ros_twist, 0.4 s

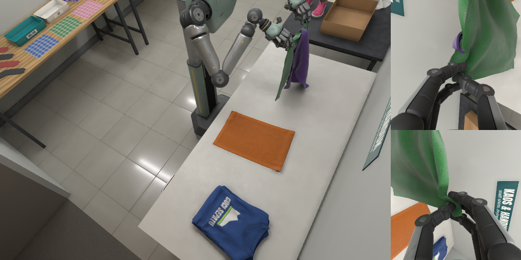R 549 -68 1316, 82 9 -56, 56 -2 82, 0, tips 0 -9 143, 23 -5 144, 0 9 149, -23 -7 141. L 545 167 1310, 75 -25 -61, -62 3 -78, 0, tips 0 5 143, 23 11 141, 0 -12 149, -23 7 141. Base. Camera 858 -1156 2266, -40 37 -84, 82 56 -14

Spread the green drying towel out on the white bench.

right_twist: {linear: {x: 0.000, y: 0.001, z: 0.000}, angular: {x: 0.00, y: 0.00, z: 0.00}}
right_gripper: {position: 0.000}
right_thumb: {thumb_x: 0.000, thumb_y: 0.000, thumb_z: 0.000}
right_index: {index_x: 0.000, index_y: 0.000, index_z: 0.000}
right_middle: {middle_x: 0.000, middle_y: 0.000, middle_z: 0.000}
right_ring: {ring_x: 0.000, ring_y: 0.000, ring_z: 0.000}
left_twist: {linear: {x: 0.000, y: 0.001, z: 0.000}, angular: {x: 0.00, y: 0.00, z: 0.00}}
left_gripper: {position: 0.000}
left_thumb: {thumb_x: 0.000, thumb_y: 0.000, thumb_z: 0.000}
left_index: {index_x: 0.000, index_y: 0.000, index_z: 0.000}
left_middle: {middle_x: 0.000, middle_y: 0.000, middle_z: 0.000}
left_ring: {ring_x: 0.000, ring_y: 0.000, ring_z: 0.000}
cmd_vel: {linear: {x: -0.003, y: -0.006}, angular: {z: 0.000}}
